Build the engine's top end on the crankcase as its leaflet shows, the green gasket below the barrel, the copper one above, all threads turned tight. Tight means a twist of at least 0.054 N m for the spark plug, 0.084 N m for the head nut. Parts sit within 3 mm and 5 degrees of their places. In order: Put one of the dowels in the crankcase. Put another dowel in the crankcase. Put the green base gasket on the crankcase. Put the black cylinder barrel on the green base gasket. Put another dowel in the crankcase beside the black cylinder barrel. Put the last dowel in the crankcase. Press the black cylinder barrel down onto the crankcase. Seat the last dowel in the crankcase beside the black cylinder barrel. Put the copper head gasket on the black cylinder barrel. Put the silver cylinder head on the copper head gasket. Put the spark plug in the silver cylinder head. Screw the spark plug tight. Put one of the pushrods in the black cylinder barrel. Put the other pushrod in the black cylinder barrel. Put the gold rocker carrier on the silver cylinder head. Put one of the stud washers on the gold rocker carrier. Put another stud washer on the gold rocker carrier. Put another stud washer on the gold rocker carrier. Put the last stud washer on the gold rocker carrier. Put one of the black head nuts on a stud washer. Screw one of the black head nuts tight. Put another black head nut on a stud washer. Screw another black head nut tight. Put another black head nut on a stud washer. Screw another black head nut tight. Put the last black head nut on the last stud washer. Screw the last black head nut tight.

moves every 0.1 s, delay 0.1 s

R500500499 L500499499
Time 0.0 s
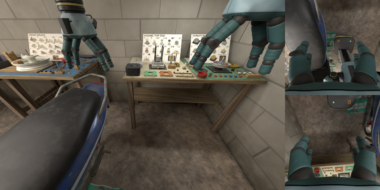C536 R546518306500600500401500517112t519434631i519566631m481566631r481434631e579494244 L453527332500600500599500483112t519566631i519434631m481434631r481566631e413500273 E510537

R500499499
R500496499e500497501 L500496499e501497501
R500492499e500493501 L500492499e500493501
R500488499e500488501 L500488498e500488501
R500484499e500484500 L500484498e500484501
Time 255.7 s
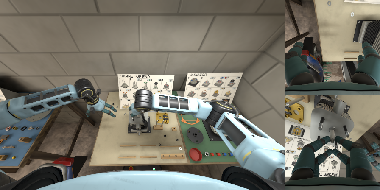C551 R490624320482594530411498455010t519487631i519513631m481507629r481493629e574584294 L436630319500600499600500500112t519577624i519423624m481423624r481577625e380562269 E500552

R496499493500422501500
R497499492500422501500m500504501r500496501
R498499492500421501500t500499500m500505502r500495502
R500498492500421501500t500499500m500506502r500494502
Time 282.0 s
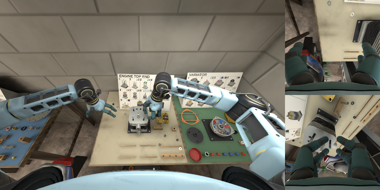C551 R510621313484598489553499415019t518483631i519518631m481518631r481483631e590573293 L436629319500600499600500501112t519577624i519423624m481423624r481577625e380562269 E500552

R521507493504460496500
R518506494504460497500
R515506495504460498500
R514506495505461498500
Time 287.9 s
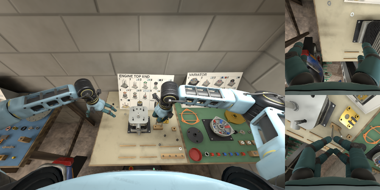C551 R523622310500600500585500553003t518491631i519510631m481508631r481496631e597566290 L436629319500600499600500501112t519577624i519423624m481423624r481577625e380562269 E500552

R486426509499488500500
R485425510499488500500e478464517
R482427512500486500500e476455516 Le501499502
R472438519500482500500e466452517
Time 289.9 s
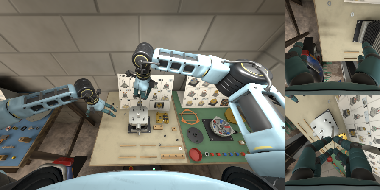C551 R499598328500600500549500587002t518491631i519510631m481508631r481496631e571548304 L436629319500600499600500501112t519577624i519423624m481423624r481577625e380562269 E500552

R504498499497500503500
hold
hold
hold
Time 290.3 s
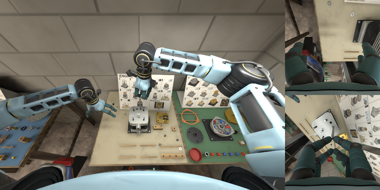C551 R499598328498600498549503587002t518491631i519510631m481508631r481496631e572549303 L436629319500600499600500501112t519577624i519423624m481423624r481577625e380562269 E500552

hold
hold
hold
hold
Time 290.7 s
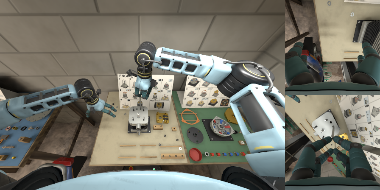C551 R499598328498600497549503587002t518491631i519510631m481508631r481496631e573549303 L436629319500600499600500501112t519577624i519423624m481423624r481577625e380562269 E500552

hold
hold
R502500498
hold
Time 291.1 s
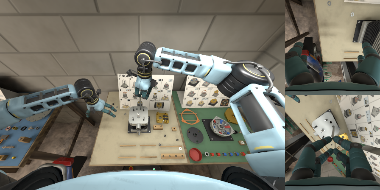C551 R499598328498600497549503587002t518491631i519510631m481508631r481496631e573549303 L436629319500600499600500501112t519577624i519423624m481423624r481577625e380562269 E500552

hold
hold
R501501498499500500500
R501502498
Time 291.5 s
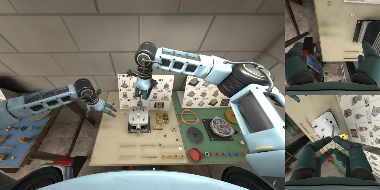C551 R500598328498600497549503587002t518491631i519510631m481508631r481496631e573549303 L436629319500600499600500501112t519577624i519423624m481423624r481577625e380562269 E500552

R501505498
R502506499
R502507499
R502506499
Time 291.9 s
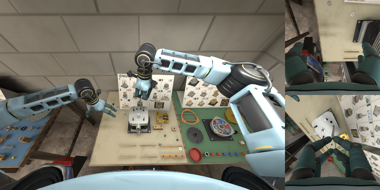C551 R500599328498600496549504587002t518491631i519510631m481508631r481496631e573550303 L436629319500600499600500501112t519577624i519423624m481423624r481577625e380562269 E500552

R501506498
R501506498
R501506499
R501505499
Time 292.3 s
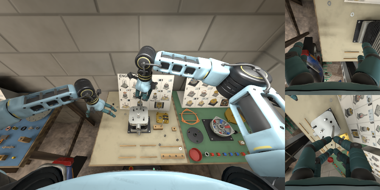C551 R500601328498600496549504587002t518491631i519510631m481508631r481496631e573551303 L436629319500600499600500501112t519577624i519423624m481423624r481577625e380562269 E500552

R501503499
hold
hold
hold
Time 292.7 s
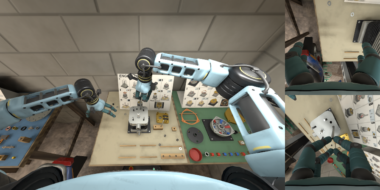C551 R500603328498600496549504587002t518491631i519510631m481508631r481496631e573551303 L436629319500600499600500501112t519577624i519423624m481423624r481577625e380562269 E500552

R501510498
R501521499
R501532499
R501537499
R501540498500500501500
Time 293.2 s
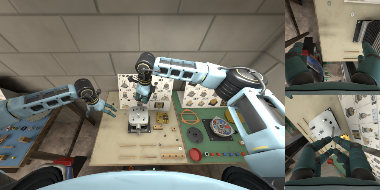C551 R500608328498600496549504587002t518491631i519510631m481508631r481496631e573554303 L436629319500600499600500501112t519577624i519423624m481423624r481577625e380562269 E500552

R502541498i500494498
R502539498
R502535499
R501528499500500500500t500503499
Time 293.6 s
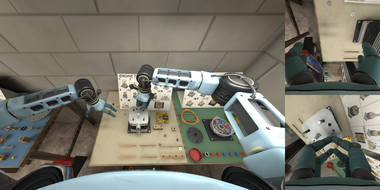C551 R500622328498600496549505587000t518493630i519506630m481508631r481496631e573560303 L436629319500600499600500500112t519577624i519423624m481423624r481577625e380562269 E500552

R501521499
R501516499
R501513498
Rt500500499i500499499m500496498r500503498
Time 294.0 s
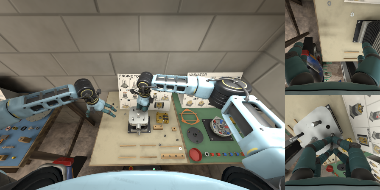C551 R500630328498600495549505587000t518493630i519506630m481508631r481496631e572564302 L436629319500600499600500501112t519577624i519423624m481423624r481577625e380562269 E500552

R501504499t500494501i500506501m500503499r500494500
Rt500490501i500511502m500508500r500489500
Ri500511502r500489500
hold
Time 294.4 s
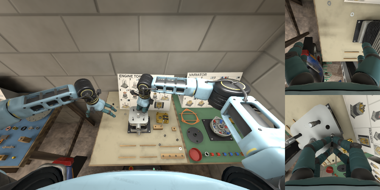C551 R500632328498600496549505587004t518489630i519509630m481510630r481492631e571565302 L436629319500600499600500501112t519577624i519423624m481423624r481577625e380562270 E500552

Ri500503500
Rr500499500
Rt500501500i500499500m500499500
Rm500499500
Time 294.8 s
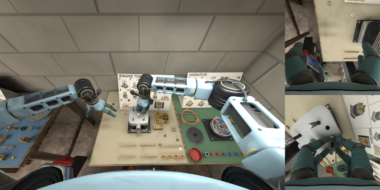C551 R500633327498600496549505587016t518484631i519516631m481516631r481484631e572565302 L436629319500600499600500500112t519577624i519423624m481423624r481577625e380562269 E500552

hold
hold
hold
hold
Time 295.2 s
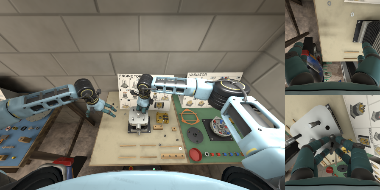C551 R500632328498600496549505587014t518485631i519515631m481515631r481485631e572565302 L436629319500600499600500501112t519577624i519423624m481423624r481577625e380562269 E500552

R501491499
R501482498t500497500i500503500m500503500r500498500
R503471498500499500500
R507465496500496500500
R519458492501489500500i500501500m500501500
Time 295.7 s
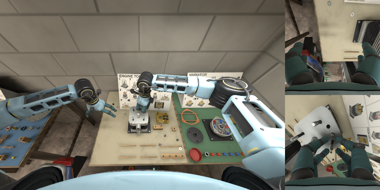C551 R500628327498600496549505587017t518483631i519517631m481517631r481484631e572563302 L436629319500600499600500501112t519577624i519423624m481423624r481577625e380562269 E500552

R532455488501481500500
R545458483501473499500
R554467480501468499500
R558488479502466499500
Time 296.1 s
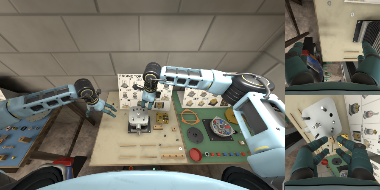C551 R508614324498600497533503594019t518482631i519518631m481518631r481483631e582556300 L436629319500600499600500501112t519577624i519423624m481423624r481577625e380562269 E500552

R557510479502465499500
R552533480501468499500
R545547483501472499500
R535552486500479499500
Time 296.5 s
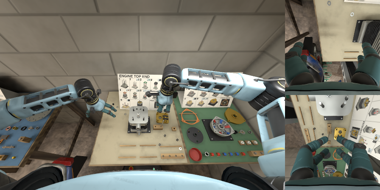C551 R526614318499600500495500600019t518482631i519518631m481518631r481483631e598555292 L436629319500600499600500501112t519577624i519423624m481423624r481577625e379562269 E500552

R526550489500484499500e515513484
R516542493
R508533496
R503520498
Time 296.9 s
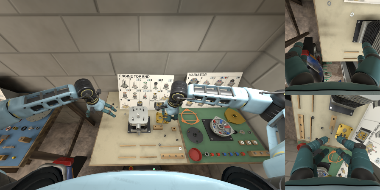C551 R536631315500600500474500597019t518482631i519518631m481518631r481483631e604561285 L436630319500600499600500501112t519577624i519423624m481423624r481577625e379562270 E500552

hold
hold
hold
R500500498
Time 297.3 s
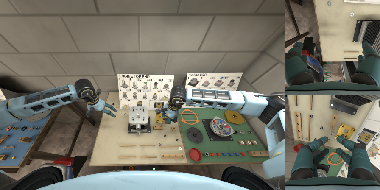C551 R537636315500600500473500596019t518482631i519518631m481518631r481483631e604562285 L436630319500600499600500501112t519577624i519423624m481423624r481577625e380562270 E500552

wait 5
R499499500
hold
hold
hold
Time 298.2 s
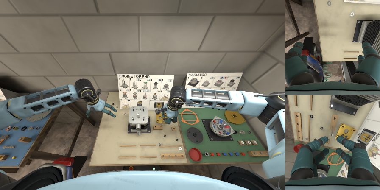C551 R536636315500600500473500596019t518482631i519518631m481518631r481483631e604562285 L436630319500600499600500501112t519577624i519423624m481423624r481577625e380562270 E500552

hold
R501507499
R500513499
R500518499
R500517499
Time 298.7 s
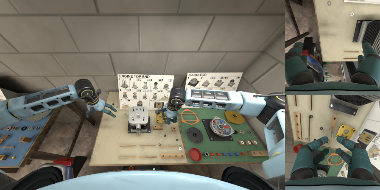C551 R536638315500600500473500596019t518482631i519518631m481518631r481483631e604563285 L436630319500600499600500501112t519577624i519423624m481423624r481577625e380562270 E500552

R500512499
hold
hold
Rt500504500i500495500m500495500r500504500
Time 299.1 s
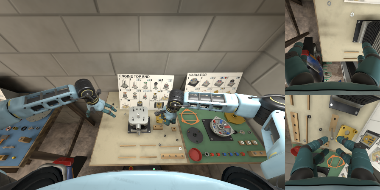C551 R536643315500600500473500596019t518482631i519518631m481518631r481483631e603565285 L436630319500600499600500501112t519577624i519423624m481423624r481577625e380562269 E500552

hold
Ri500495500m500495500r500504500
Rt500504500i500495500m500495500r500504500
Rt500504500i500495500m500495500r500504500
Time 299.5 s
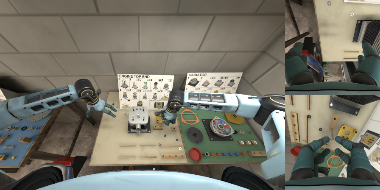C551 R536643315500600500473500596012t518486631i519514631m481513631r481486631e603565285 L436630319500600499600500501112t519577624i519423624m481423624r481577625e380562270 E500552

Ri500495500m500495500r500504500
Rt500504500i500495500m500495500r500504500
Rt500499500i500500499m500495500r500504500
Ri500500499m500496500r500504500
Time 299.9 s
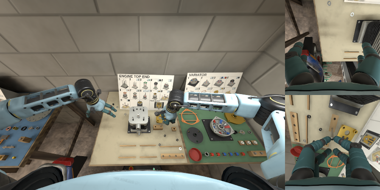C551 R536643315500600500473500596005t518489631i519510632m481508631r481490631e603565285 L436630319500600499600500501112t519577624i519423624m481423624r481577625e380562270 E500552

Rr500504500
Rt500503499i500495498m500497498r500503498
Rt500507498i500490497m500492496r500507497
Rr500507496
Ri500491497
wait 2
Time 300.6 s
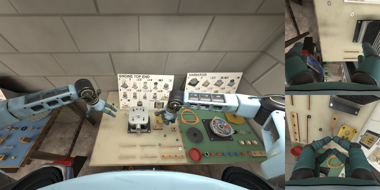C551 R536643315500600500473500596003t518489631i519508631m481505631r481493630e603565285 L436630319500600499600500501112t519577624i519423624m481423624r481577625e380562270 E500552

R501489499
R501478499
R500469499
R499464499500499500500i500495498m500492496r500507497
R498457500
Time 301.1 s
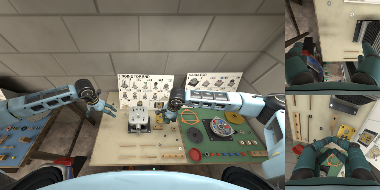C551 R536637315500600500473500596000t518492630i519505630m481505631r481493630e604563285 L436630319500600499600500501112t519577624i519423624m481423624r481577625e380562269 E500552

R495451501500498500500
R488443504500496500500
R481435507500493500500
R476430509500491500500e481472520
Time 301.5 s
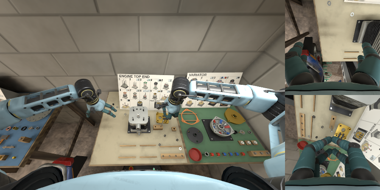C551 R535622316500600500471500596000t518492630i519505630m481505631r481493630e605558286 L436630319500600499600500501112t519577624i519423624m481423624r481577625e380562270 E500552

R472428510500490500500t500501500i500498499m500496498r500504499e475470521
R466431513499489500500e467470524
R458437516499486500500r500503498e459472526
R448451521500482500500
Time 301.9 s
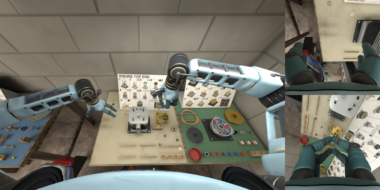C551 R526599319500600500462500592000t518491630i519505630m481505631r481492631e598548292 L436630319500600499600500501112t519577624i519423624m481423624r481577625e380562270 E500552

R438466524500479500500
R432481527500477500500
R431494527501477500500r500504499
R444513521501481501500
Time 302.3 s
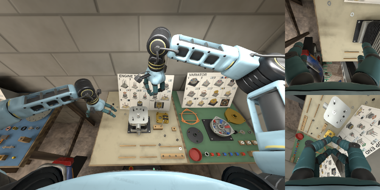C551 R508586327500600499442501582000t518491630i519505630m481505630r481492630e578542301 L436629319500600499600500501112t519577624i519423624m481423624r481577625e380562270 E500552

R462530514501487501500
R481536507
R493533502502497501500
R499522500m500497498
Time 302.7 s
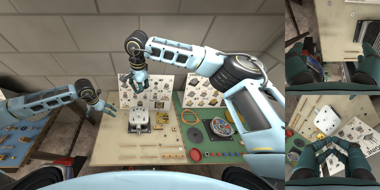C551 R493592333501600499429502571000t518492630i519505630m481505630r481492631e564544305 L437630319500600499600500501112t519577624i519423624m481423624r481577625e380562269 E500552

hold
hold
hold
hold
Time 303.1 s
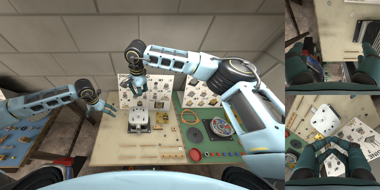C551 R492598334500600500429500570000t518492630i519505630m481506630r481493631e563547305 L436629319500600499600500500112t519577624i519423624m481423624r481577625e380562269 E500552

hold
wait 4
R502500498
Rr500503498
hold
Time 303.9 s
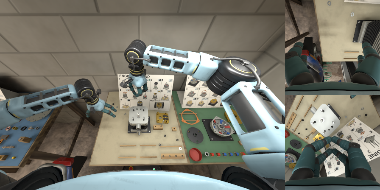C551 R492598334500600500429500570000t518492630i519505630m481506630r481493631e563547305 L436629319500600499600500501112t519577624i519423624m481423624r481577625e380562269 E500552

hold
Rm500496499r500503499
R501499499t500503501i500499501m500500501r500501501
R505502497t500491501i500513501m500514501r500488501
R513508494i500512501r500489501
R525516490m500511500
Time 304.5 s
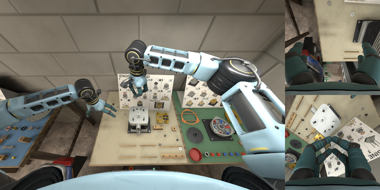C551 R492598333500600500429500570000t518491631i519507631m481507631r481491631e564547305 L436629319500600499600500501112t519577624i519423624m481423624r481577625e380562269 E500552

R536524486
R545530482r500499500
R551534480
R553536478m500499500
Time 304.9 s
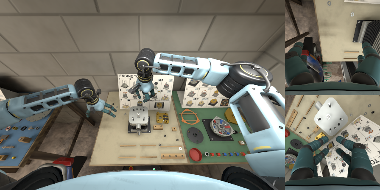C551 R502605330500600501429499570018t518483631i519517631m481518631r481482631e575550303 L437629319500600499600500501112t519577624i519423624m481423624r481577625e380562269 E500552

R555538477
R555538477
R555538477
R550538479
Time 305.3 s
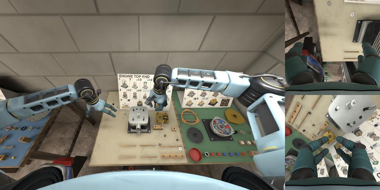C551 R520617323500600501429499570019t518483631i519517631m481518631r481482631e591555296 L436629319500600499600500501112t519577624i519423624m481423624r481577625e380562269 E500552

R540538483
R528536488
R515531493e506508493
R506523496
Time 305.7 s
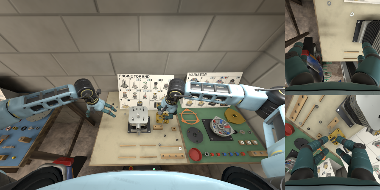C551 R533630318499600501429499570019t518483631i519517631m481517631r481482631e602560287 L436629319500600499600500501112t519577624i519423624m481423624r481577625e379562270 E500552

hold
R500505499
hold
hold
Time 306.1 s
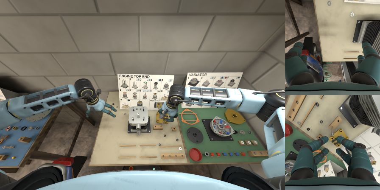C551 R535636317500600500429500570019t518483631i519517631m481517631r481482631e603561287 L436630319500600499600500501112t519577624i519423624m481423624r481577625e380562269 E500552

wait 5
R500499499
hold
hold
R500507499
R500513499
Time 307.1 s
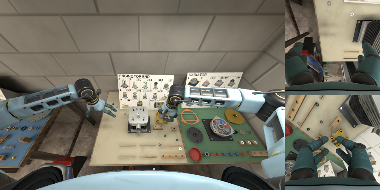C551 R535636317500600500429500570019t518483631i519517631m481517631r481482631e603561287 L436629319500600499600500501112t519577624i519423624m481423624r481577625e380562270 E500552

R500518498
R500518498
R501513498
hold
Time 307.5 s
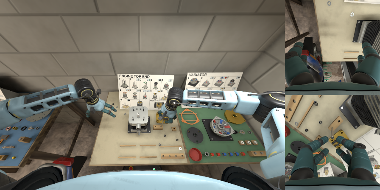C551 R535642317500600500429500570019t518483631i519517631m481517631r481482631e602563287 L436629319500600499600500501112t519577624i519423624m481423624r481577625e380562269 E500552

hold
Rt500506500i500495500m500495500r500506500
hold
Rt500506500i500495500m500495500r500506500
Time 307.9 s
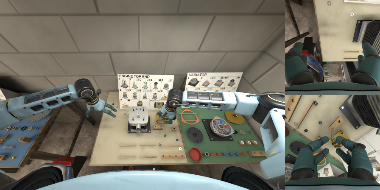C551 R535643317500600500429500570015t518485631i519516631m481516631r481484631e602564287 L436629319500600499600500501112t519577624i519423624m481423624r481577625e380562270 E500552

Rt500506500i500495500m500495500r500506500
Rt500506500i500495500m500495500r500506500
Rt500506500i500495500m500495500r500506500
Rt500500499i500499499m500495500r500506499
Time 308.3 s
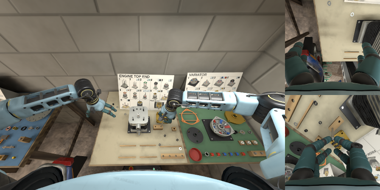C551 R535643317500600500429500570005t518491632i519512632m481510631r481491631e602564287 L436629319500600499600500501112t519577624i519423624m481423624r481577625e380562269 E500552

Rm500495500
R500500499t500506498i500492497m500496498r500505498
Rt500510496i500487495m500492495r500509495
Rt500511496i500486494m500490494r500511494
Ri500486494
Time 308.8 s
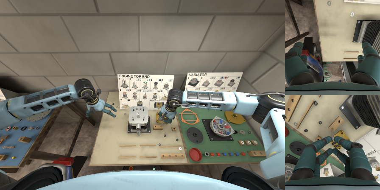C551 R535643317500600500429500570003t518492632i519511632m481507631r481494631e602564287 L436629319500600499600500501112t519577624i519423624m481423624r481577625e380562269 E500552

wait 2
Rt500505498i500493497m500495498r500505498
Rt500499500i500500499m500501500r500500501
Rt500498500i500502500m500502500r500498500
Rt500496500i500504500m500504500r500496500
Rt500493500i500506500m500505500r500493500
Rm500505500r500493500
Rt500496500i500500499m500505501
